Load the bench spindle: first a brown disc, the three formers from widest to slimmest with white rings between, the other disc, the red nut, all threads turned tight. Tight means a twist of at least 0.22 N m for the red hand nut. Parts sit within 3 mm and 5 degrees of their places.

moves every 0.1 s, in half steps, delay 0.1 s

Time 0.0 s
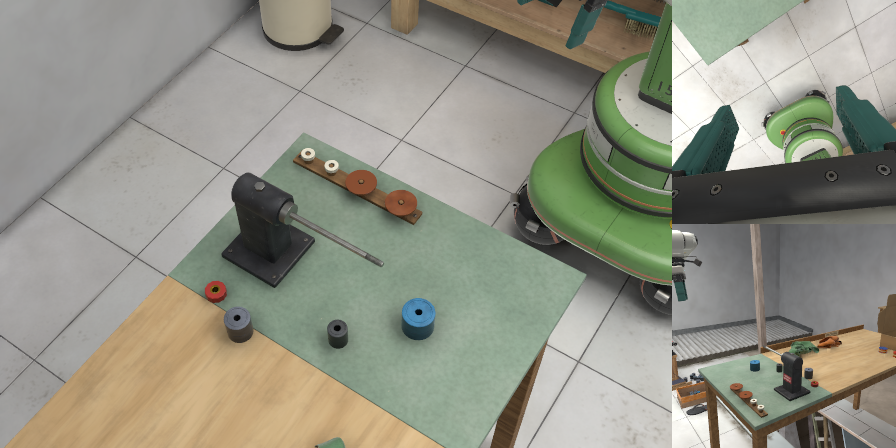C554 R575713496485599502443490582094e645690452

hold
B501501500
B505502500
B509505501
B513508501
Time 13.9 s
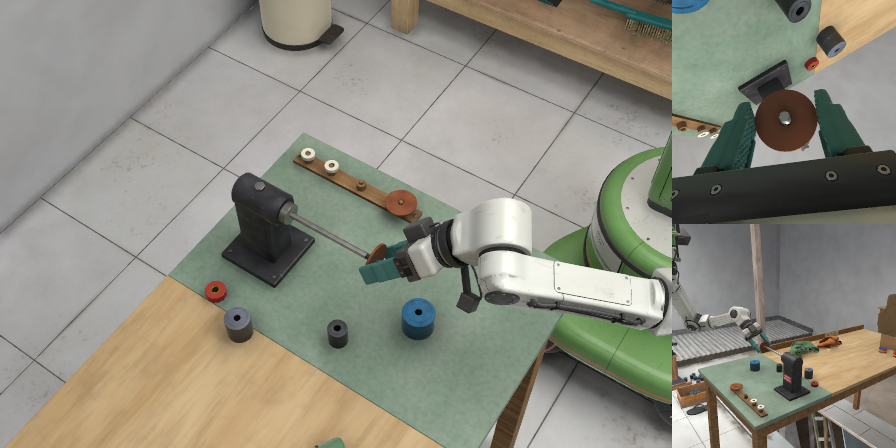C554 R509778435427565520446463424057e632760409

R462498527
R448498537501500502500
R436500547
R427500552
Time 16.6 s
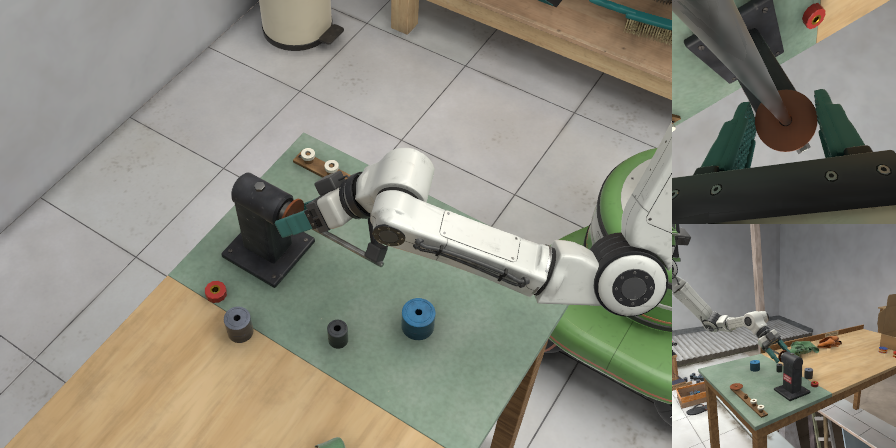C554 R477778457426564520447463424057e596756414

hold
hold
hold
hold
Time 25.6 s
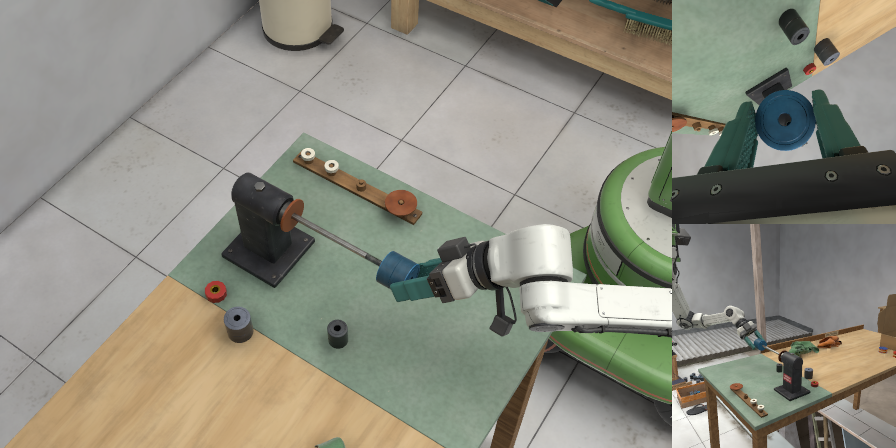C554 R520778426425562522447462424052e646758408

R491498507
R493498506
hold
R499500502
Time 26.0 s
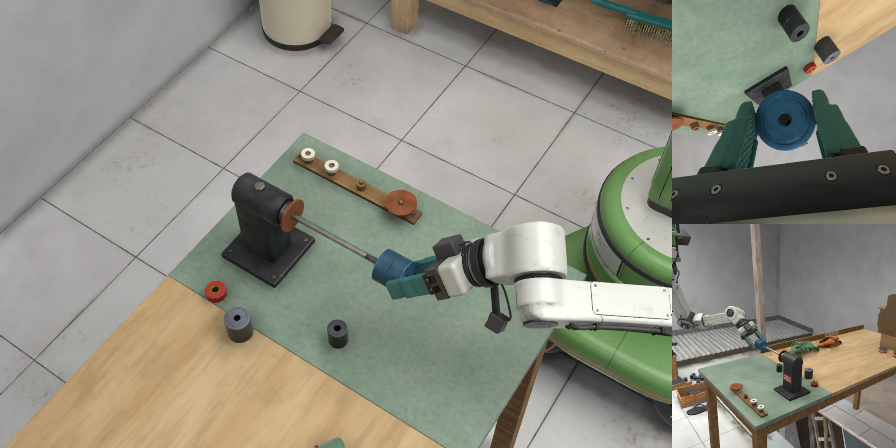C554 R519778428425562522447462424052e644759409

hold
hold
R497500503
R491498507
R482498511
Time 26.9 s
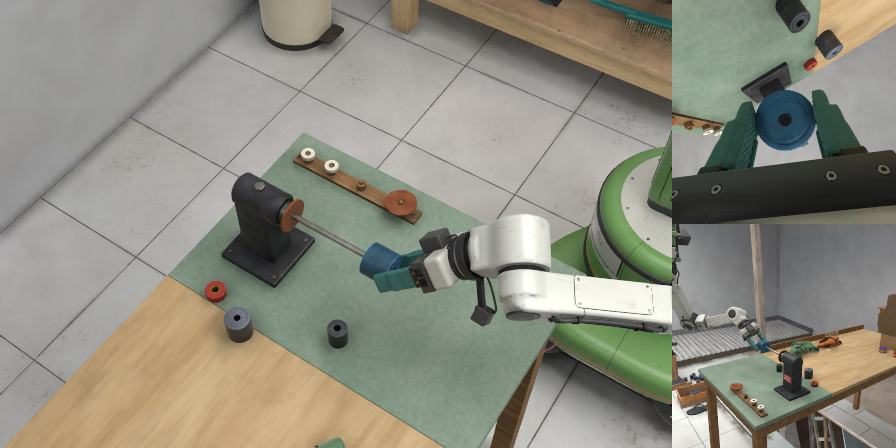C554 R513778431425562522446462424053e638760410

R422498555
R408502563
R426498554
R429498551
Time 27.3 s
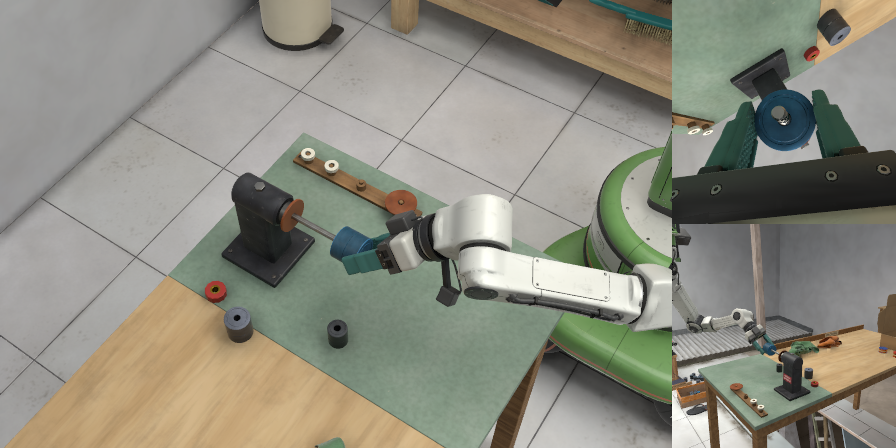C554 R501778440425562522447462424052e624762412

R431500551
R445498541
R462498527
R479498514
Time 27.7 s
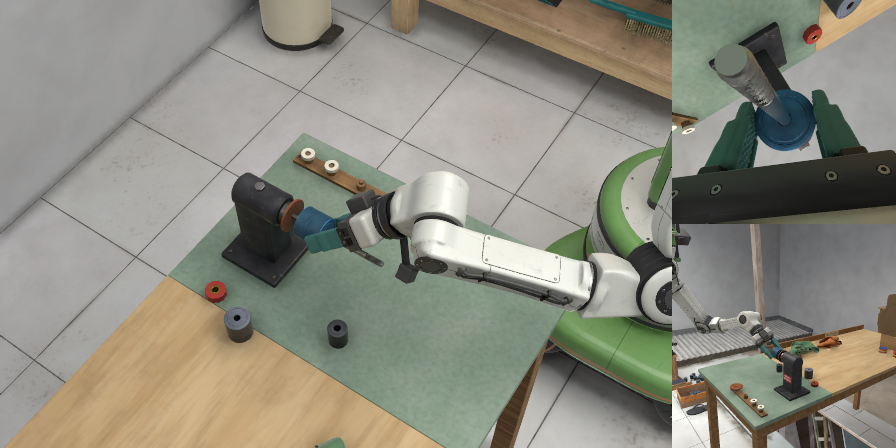C554 R487778450425562522447462424052e609760414

R491498507
hold
hold
R500500500500500500519
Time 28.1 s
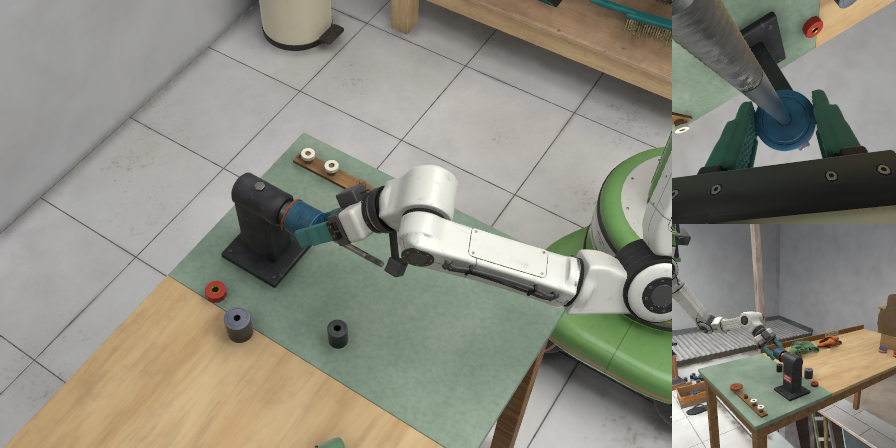C554 R484778452425562522447462424052e606759414

hold
hold
hold
hold
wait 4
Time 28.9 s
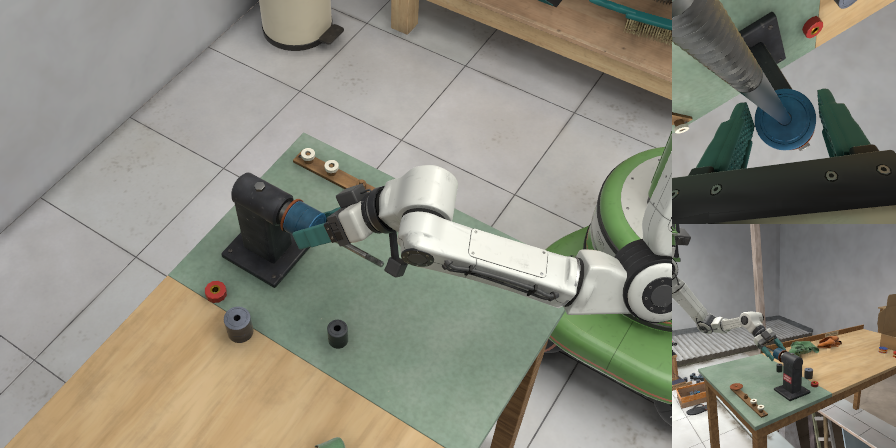C554 R484778452425562522447462424067e606759414

hold
R502498499
R516484498496504501500
R531470498488510501473
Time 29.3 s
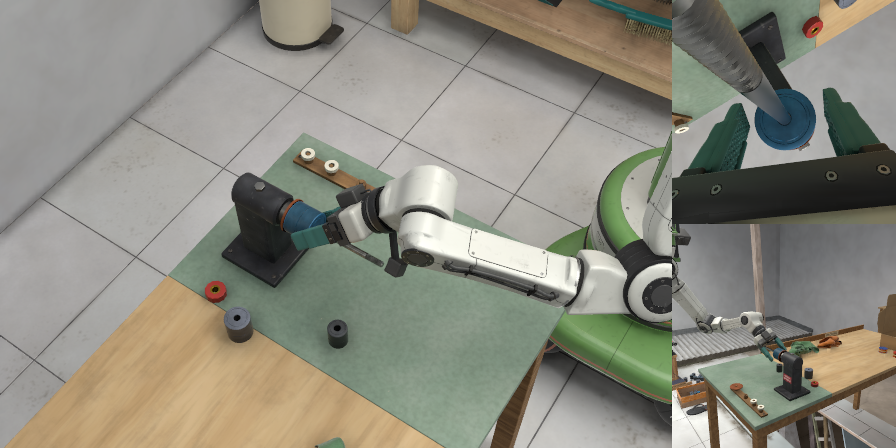C554 R484778452425562522447462424071e606759414

R539460512471524506500
R539460535453538509500
R533470557443548510500
R522486571436554510500
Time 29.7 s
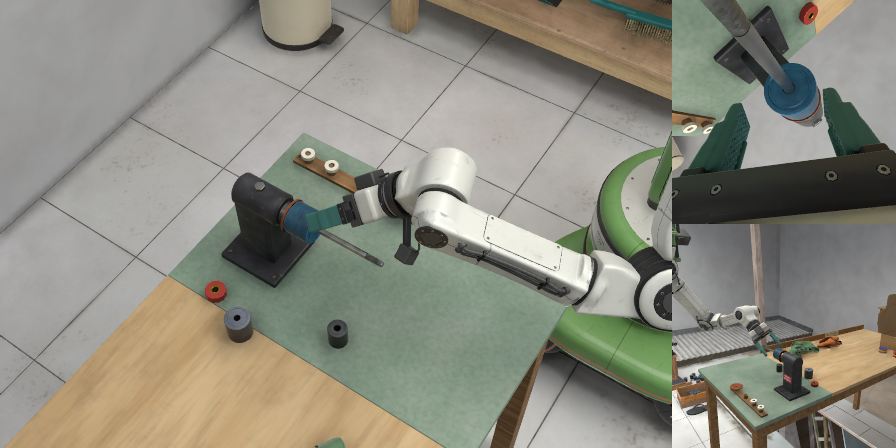C554 R492770455426563522438446443069e608756408

R512500578435556512500
R507508577437558512500
R504512574438558509500
R501516570438558509500
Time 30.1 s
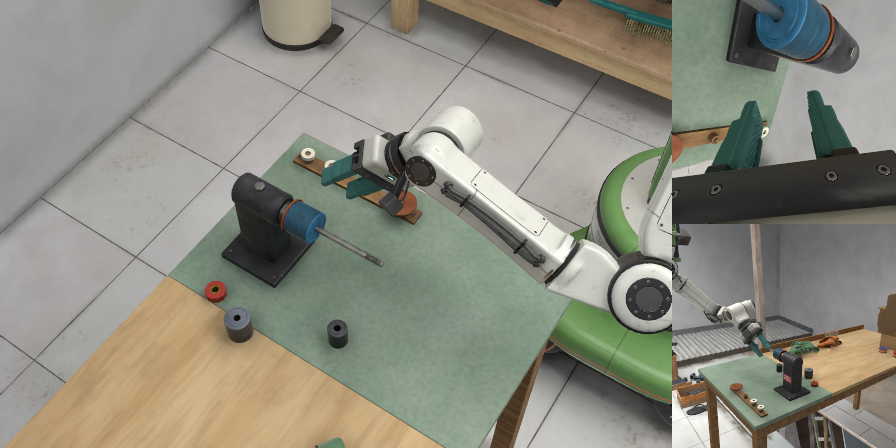C554 R495770470429567520432427502044e595745401

R499520571439560511500
R499522571439560511500
R499524569441560511500
R499526569443562510500
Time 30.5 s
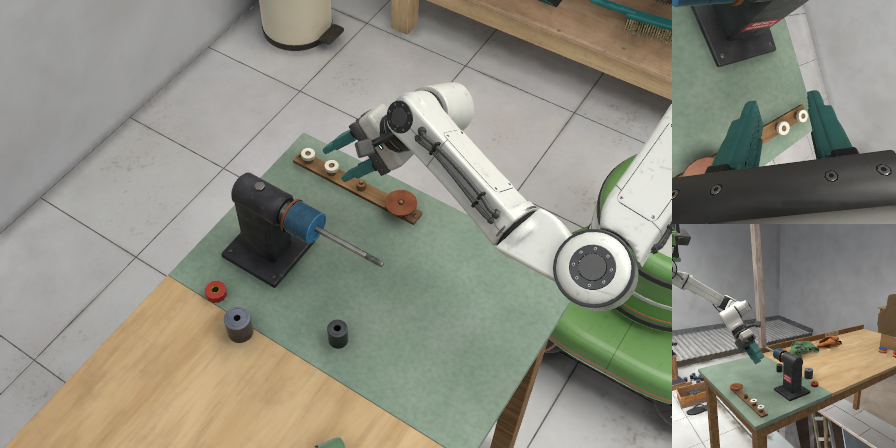C554 R495774485432571519451437561044e576731402

R496532568442562508500
R496538568442562508500
R495544564446558509500
R497546555454554507500
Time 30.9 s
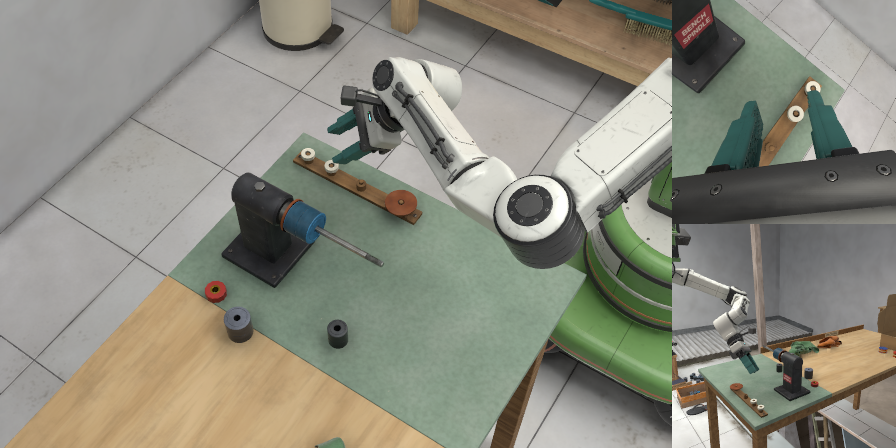C554 R494781500436574517491470595044e558718413

R498544538464542504500
R497538519474530503500
R500522508486516502500
R501506502
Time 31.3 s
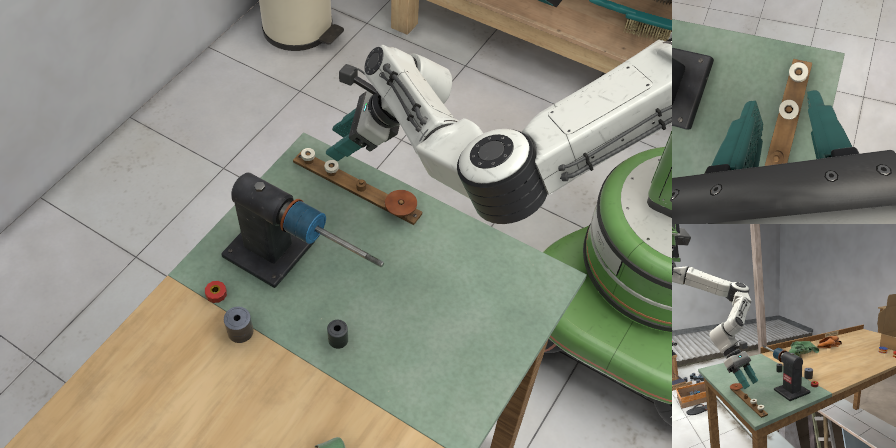C554 R493790508438577516523498597044e549712425

hold
hold
R494518502500500500495
R487540504
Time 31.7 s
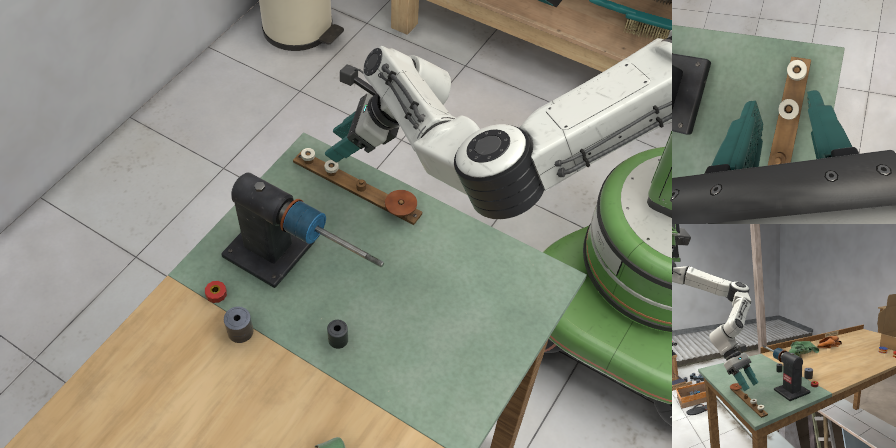C554 R493791509438577516525500597044e549712425

R481558505
R479562506
R485546504
R492526502
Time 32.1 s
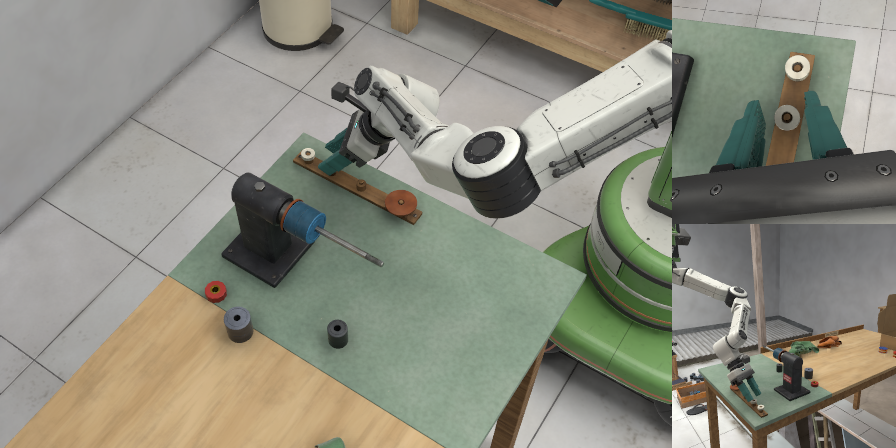C554 R489803510438577516526500597039e549718430

hold
R500502500
hold
R500500500502500499461
hold
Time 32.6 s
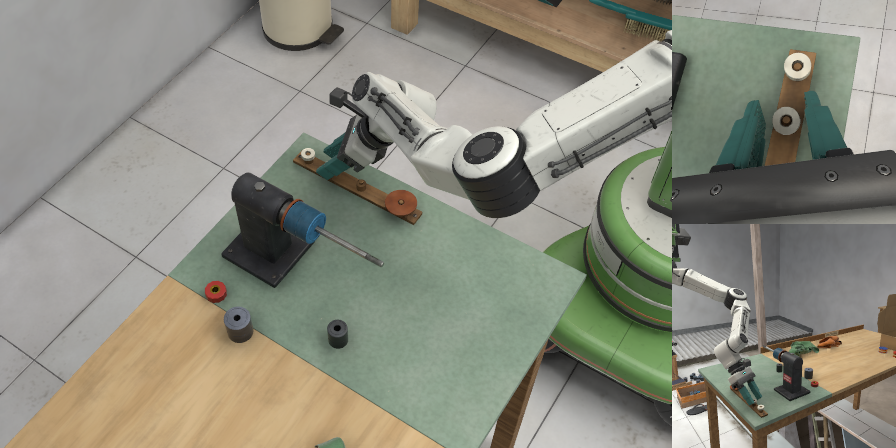C554 R488805510438577516526500597039e550720432

R500498500500500500500
hold
hold
R500500500
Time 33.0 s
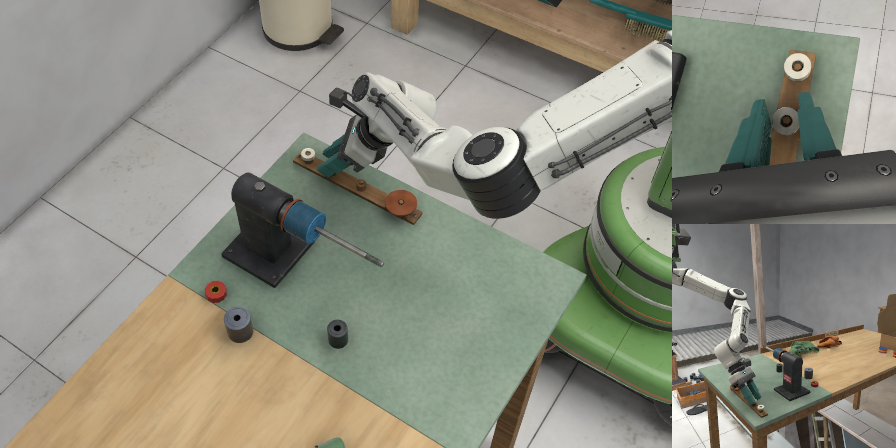C554 R488805510438577517526500597025e550719431

hold
hold
R500494500
R500482500
R500472500
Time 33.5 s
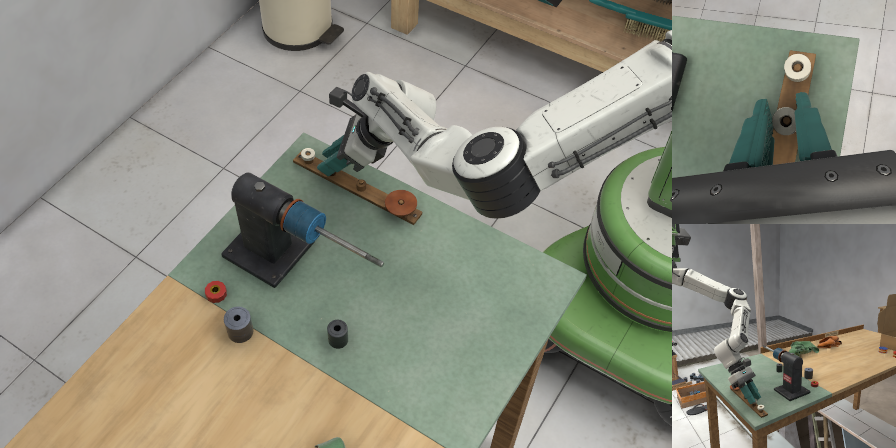C554 R488804510438577517526500597024e550719431

R500468500
R500474500
hold
hold
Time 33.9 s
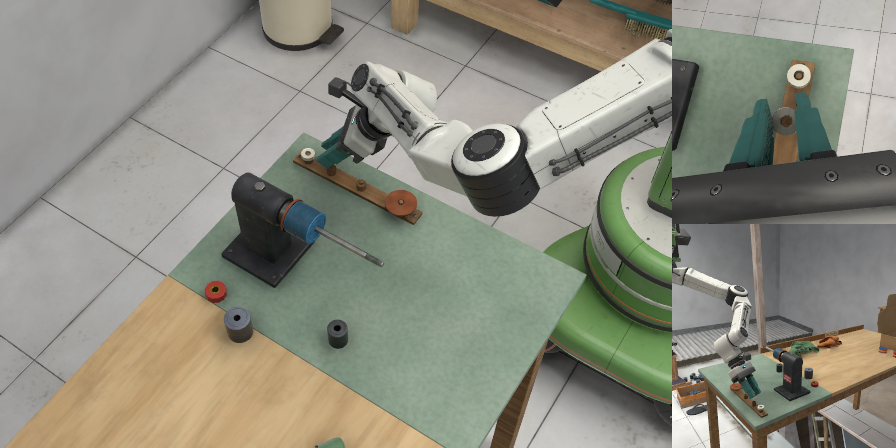C554 R488799510438577517526500597024e549716430

hold
R502476493510488497500
R508454483519476495500
R518442460531462493500
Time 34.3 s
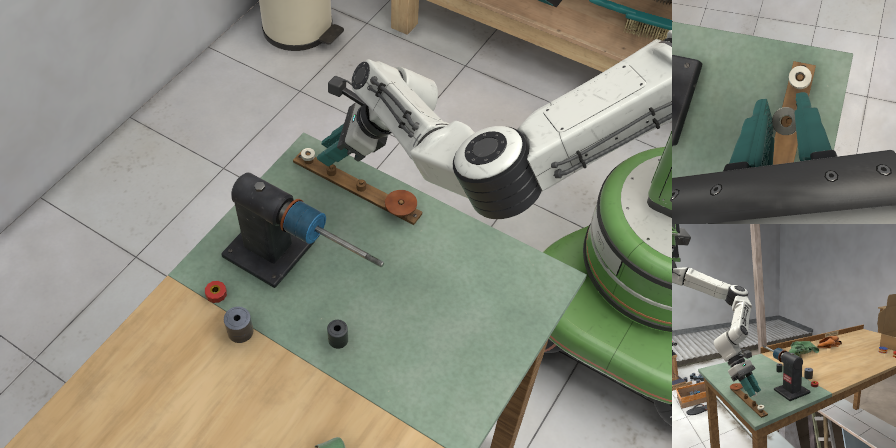C554 R489796509438577517520495598024e549716428

R528442438541450491500e549514417
R535446419549442488500e571528405
R538454412551438488500
R537464411553436487500
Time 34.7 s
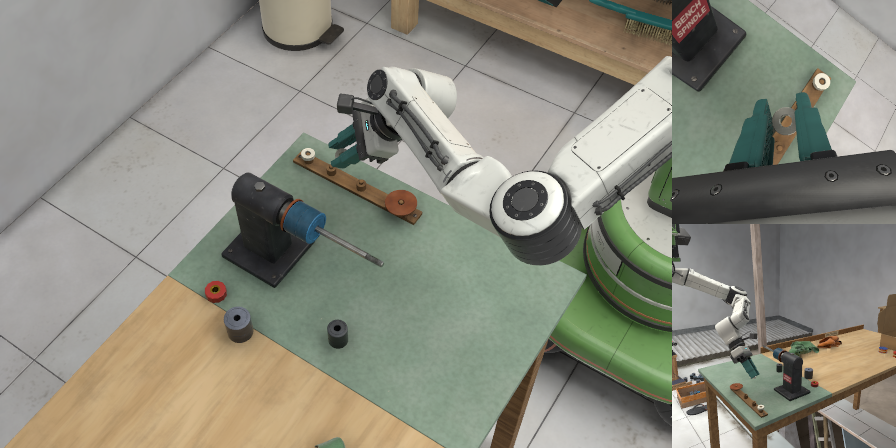C554 R495784495438576517482465592024e559719412

R538470412554436487500
R538476412554436487500
R536478413555436489500
R534482414555436489500
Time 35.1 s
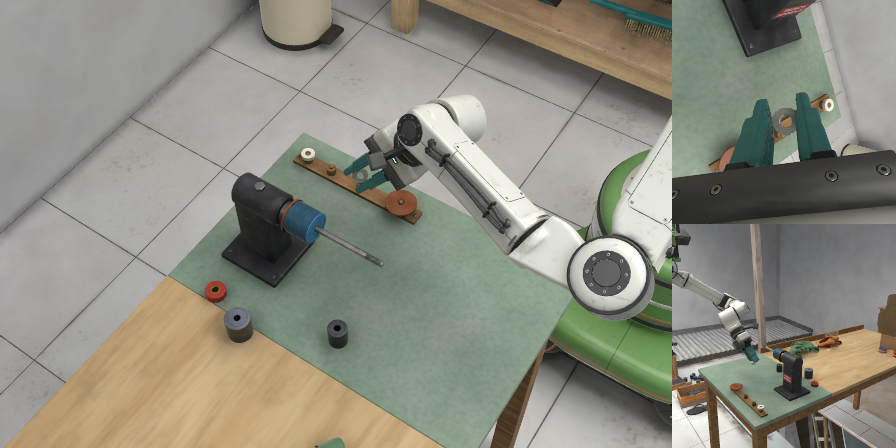C554 R503778476436575518442438553024e582731397

R533484412555438489500
R535488409557438488500
R536490407557440490500
R535492403558440492500
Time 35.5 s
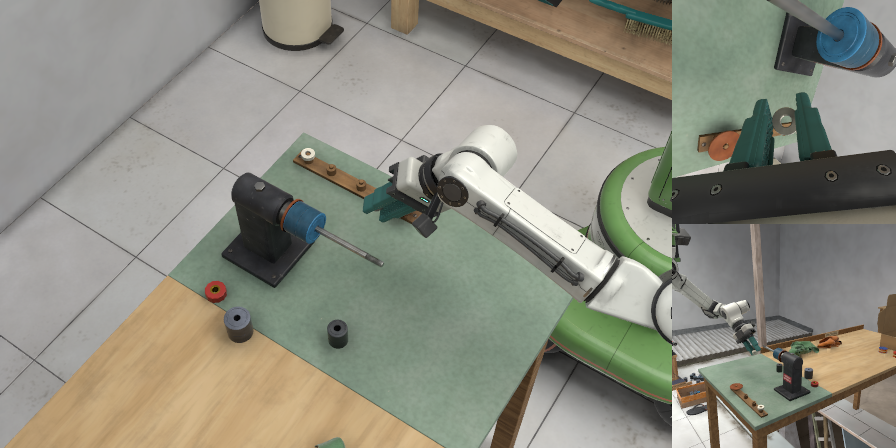C554 R510775457434573519425434494024e609743393

R532496401560442493500
R526502401559448496500
R516508408554456499500
R498518440542470503500
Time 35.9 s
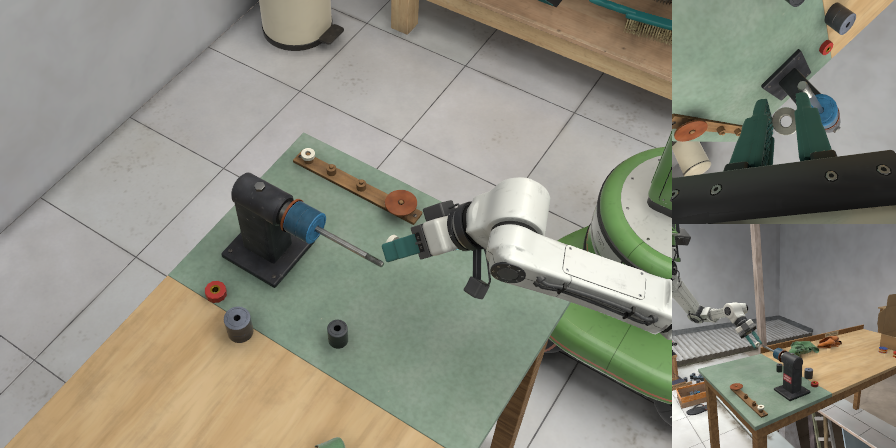C554 R517774436429567522437452439024e634751397

R482524474529482506500
R483518492514490506500
hold
hold
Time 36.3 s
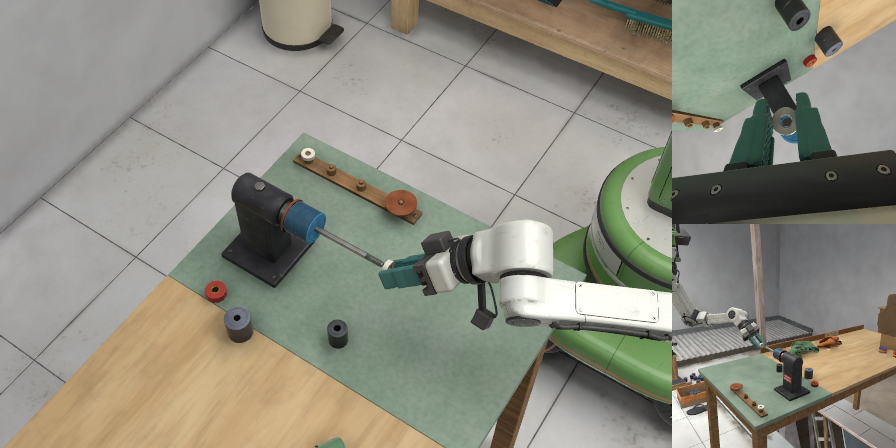C554 R514778430423560524447463424024e640755403

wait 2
R499498502
R495498505
R492500508
R492500508
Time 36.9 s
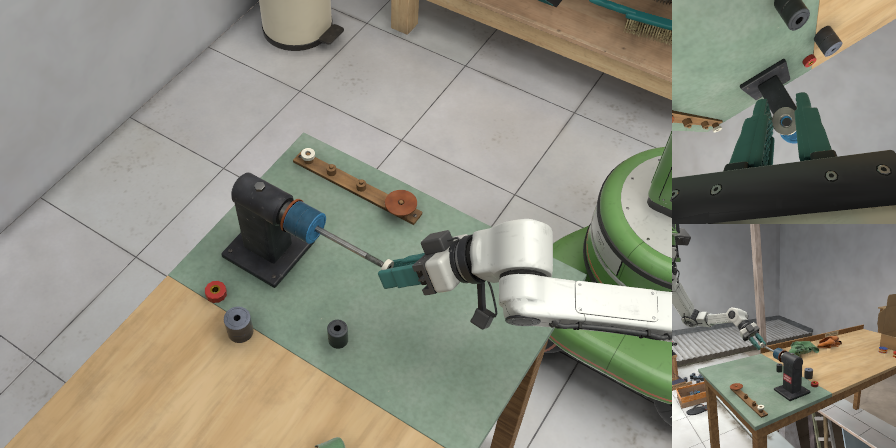C554 R514778431423560524447462424024e640756403

R491500507
hold
hold
hold
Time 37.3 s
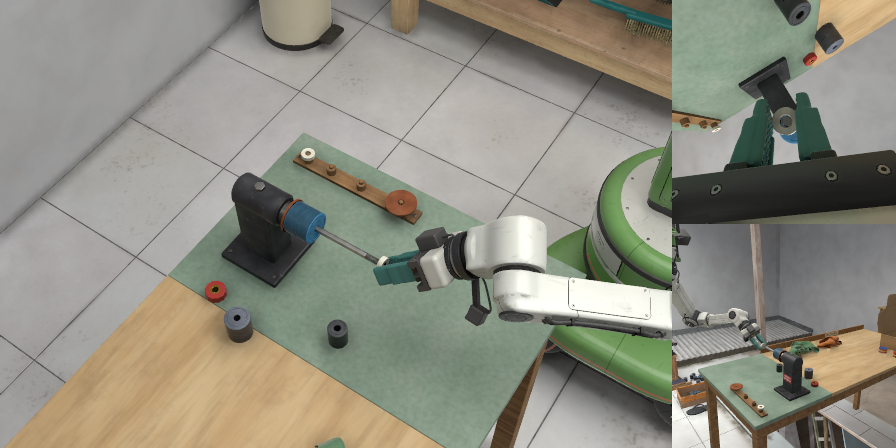C554 R512778432424560524447462424024e638756404

hold
R497498503
R491498507
R484500511
R477500515
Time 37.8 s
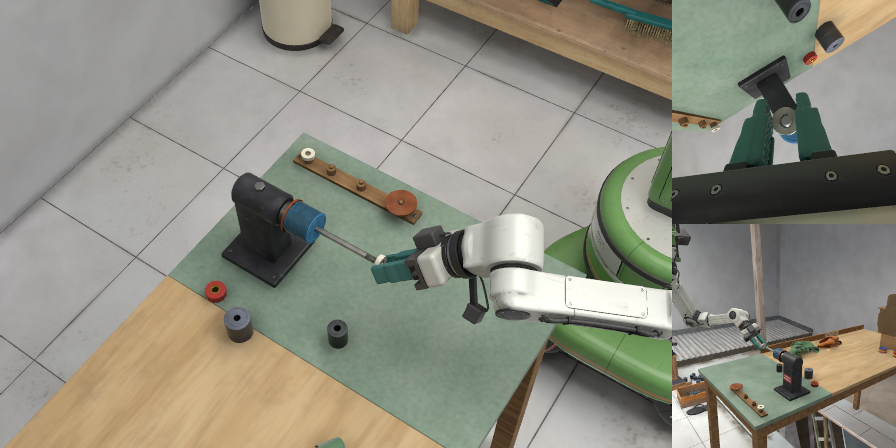C554 R511778433424560524447462424024e637756404

R471500521
R465498524
R453498534
R441500542
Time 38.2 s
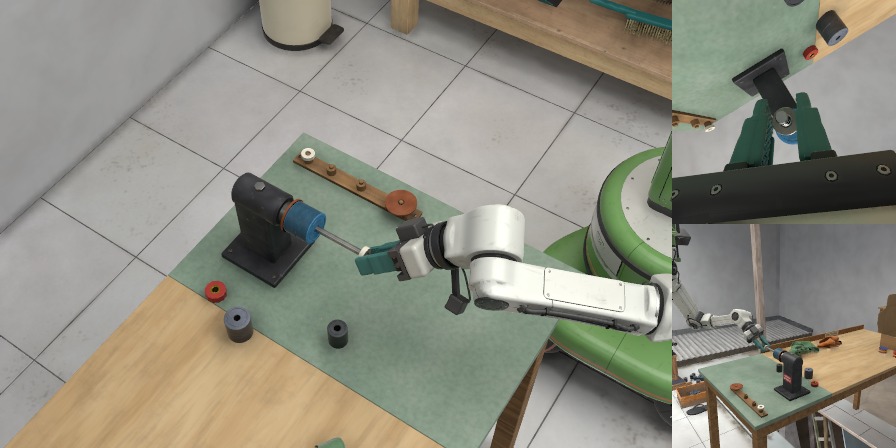C554 R504778437424560524447462424024e630758405

R434500548
R438498545
R450498537
R465498524
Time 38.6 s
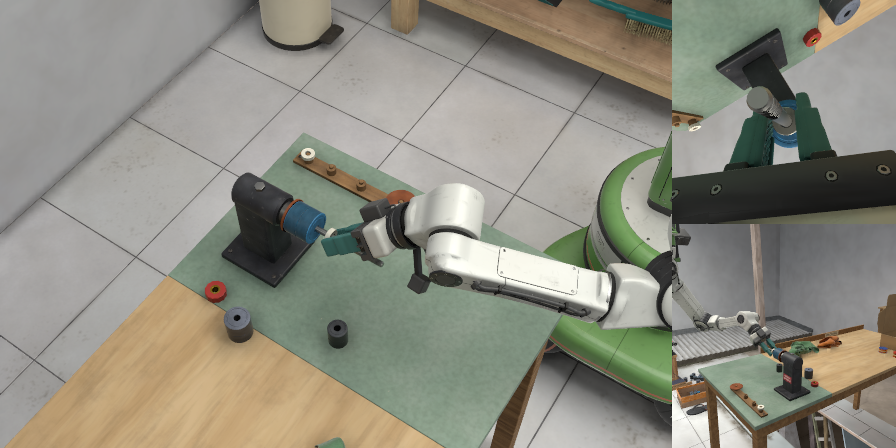C554 R491778447424560524446463424024e616758409

R482498511
R493500504
hold
hold
R500500500
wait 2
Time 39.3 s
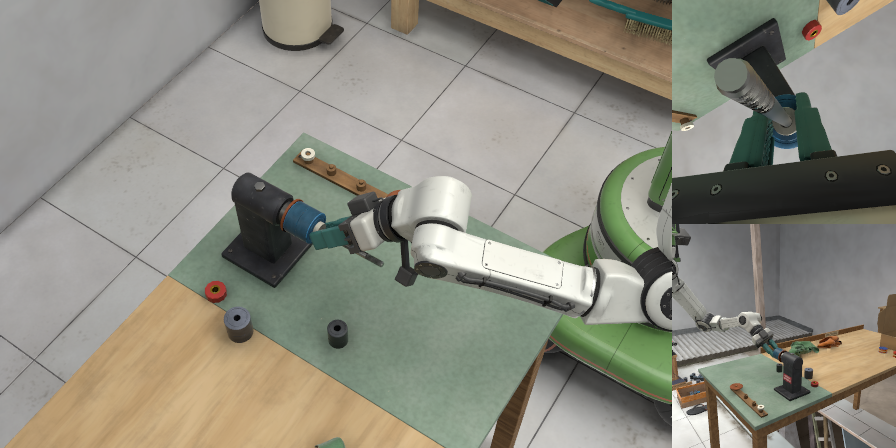C554 R488778449423560524447462424024e611758410

hold
R500500500
hold
hold
hold
R500500500500500500519
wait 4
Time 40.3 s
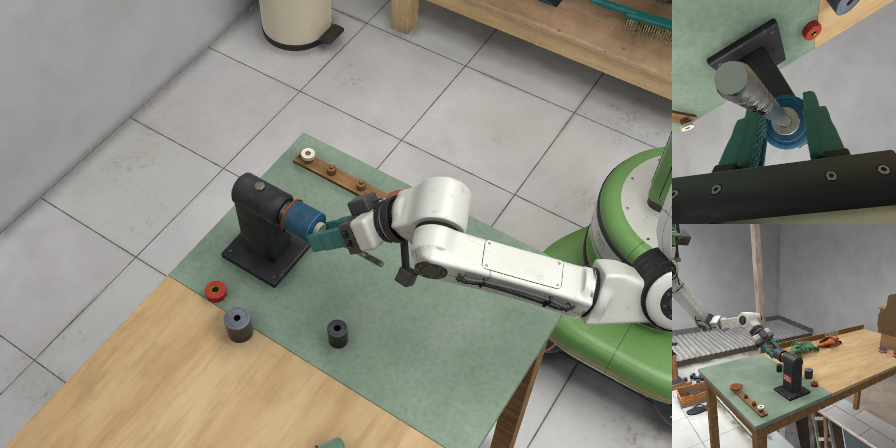C554 R488778449423560524447462424041e611758410

hold
R504496499
R516484498496502501500
R527470492488506501519
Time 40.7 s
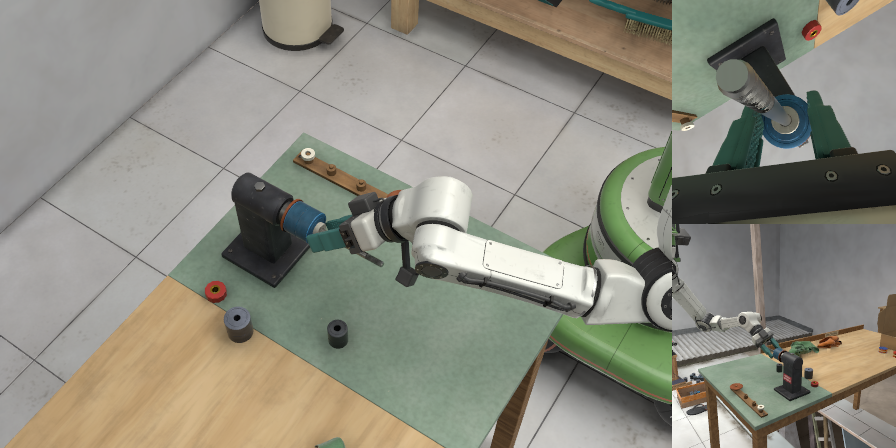C554 R489777449424560524447462424043e611758410

R537456483468514503500
R534446474449522502500
R515442465437530503500
R486448458432536503500
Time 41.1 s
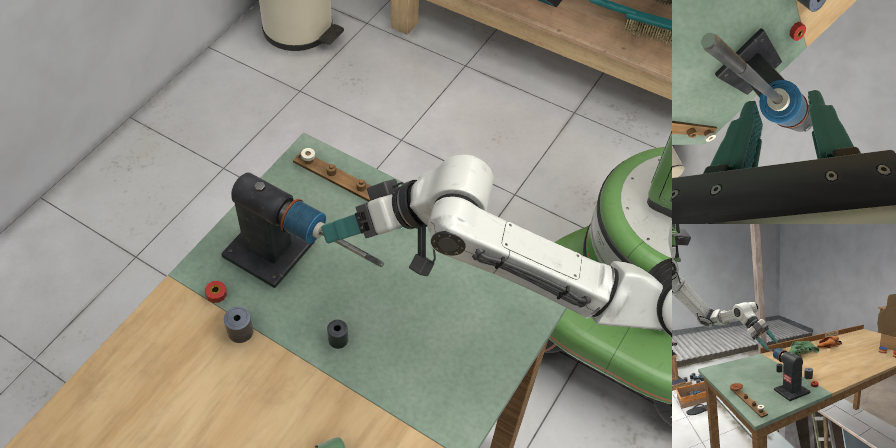C554 R495768444425564516440443444050e613753402

R457468458432540501500
R440488463434542500500
R431504470435546500500
R432514473435546500500
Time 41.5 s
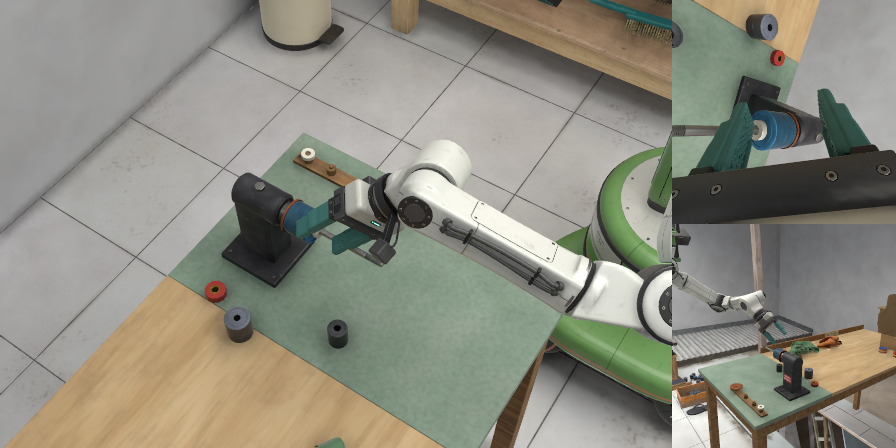C554 R486762436427568505431427498062e600733388

R433522477435548498500
R436528479437548497500
R436534481439550497500
R439540482440550494500
